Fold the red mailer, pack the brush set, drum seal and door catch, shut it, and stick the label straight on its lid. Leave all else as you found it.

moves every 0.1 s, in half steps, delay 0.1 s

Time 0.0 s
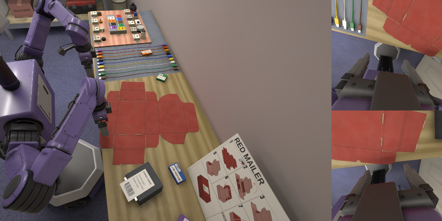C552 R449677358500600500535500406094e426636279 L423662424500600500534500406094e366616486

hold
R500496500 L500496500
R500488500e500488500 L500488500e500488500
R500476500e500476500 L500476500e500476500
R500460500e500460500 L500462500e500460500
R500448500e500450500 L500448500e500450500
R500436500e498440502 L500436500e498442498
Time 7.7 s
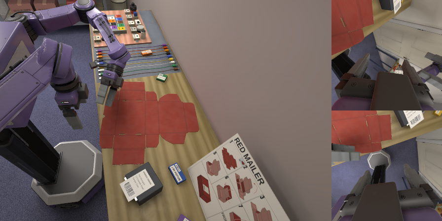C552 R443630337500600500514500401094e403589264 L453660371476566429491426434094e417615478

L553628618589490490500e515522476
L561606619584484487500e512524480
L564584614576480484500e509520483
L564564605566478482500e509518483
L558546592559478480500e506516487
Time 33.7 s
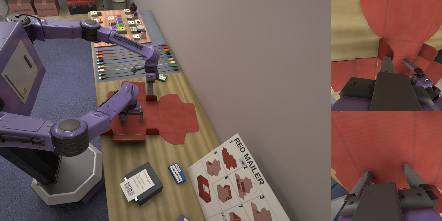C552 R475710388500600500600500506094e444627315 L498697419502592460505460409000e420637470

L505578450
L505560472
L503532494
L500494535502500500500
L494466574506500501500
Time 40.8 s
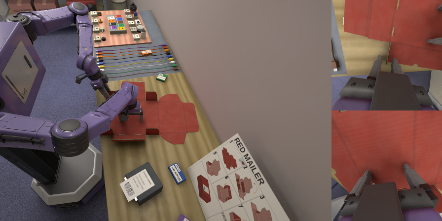C552 R475710388500600500600500506094e444627315 L439698423529596502506500400006e398629500

hold
hold
hold
L508498501501500514504
L512494500501500529500
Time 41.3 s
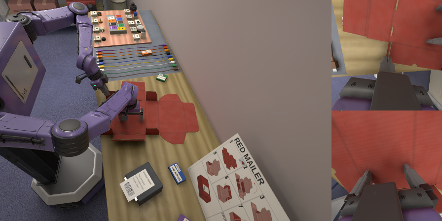C552 R475710388500600500600500506094e444627315 L439698422528596501505499400002e398629500

L520488500501500541500
L529484499500500547500
L540482501498500546500e539486465
L555482502498498542500e539494463
L566484504498498534500
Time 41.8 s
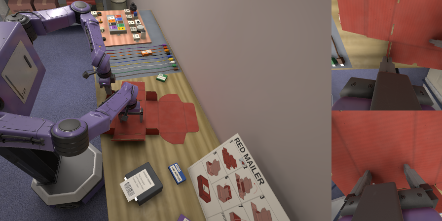C552 R475709388501600500600499506093e444627315 L443695422496600500505501400003e406625494

L575490504499498528500
L579498502497498526504
L583508503497498526500
L582518505498498522500
L580528505499498518500e540524436
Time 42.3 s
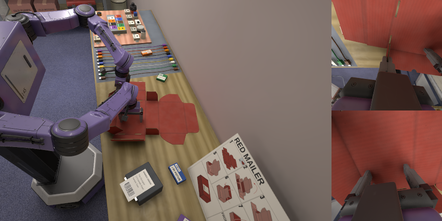C552 R475710388500600500600500506093e444627315 L457693423475597499505500400003e415625483

L575540504501498516500e537534432
L564546504501498514500
L546538502500498510500
L528526501501498504527
hold
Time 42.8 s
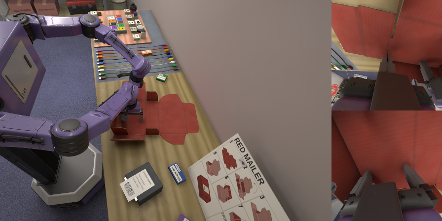C552 R475710388500600500600500506093e444627315 L468699424465593498505500400016e420630472

hold
hold
L506496503499500496500
L513468508500500480500
L518440522503500464500
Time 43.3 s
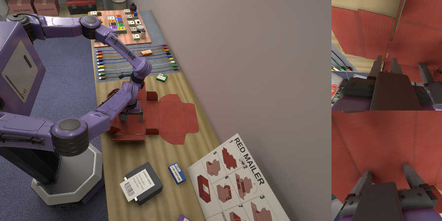C552 R475710388500600500600500506093e444627315 L468699424468595498506500400030e420630473

L519448552502500458500e453466587
L515476586501500460494e439486597
L510514614502500466500e427512598
L505534627502500470494e422522591
L500552630502500480500
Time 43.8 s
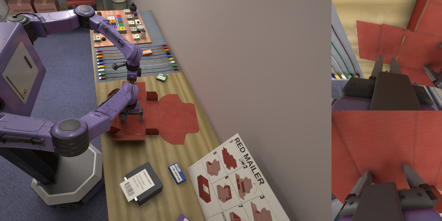C552 R475710388500600500600500506093e444627315 L471694440495600500506500400018e408627491

L498562630500500490494
L497568628
L496568619500500500496e451526536
L498550587
L499530549502500500497
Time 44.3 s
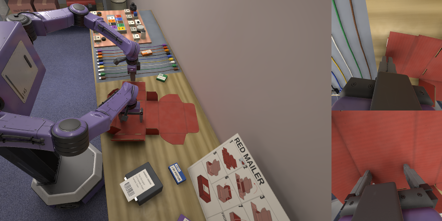C552 R475710388500600500600500506093e444627315 L469706465500600500506500400005e397632501

hold
hold
hold
L504502501
L506508499
L513520498500502500500
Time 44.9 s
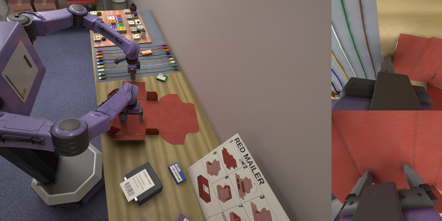C552 R475710388500600500600500506093e444627315 L469708467500600500506500400000e396632501

L513524494500504500500
L512520488
L509510483
L507504485
L504502489496500501500
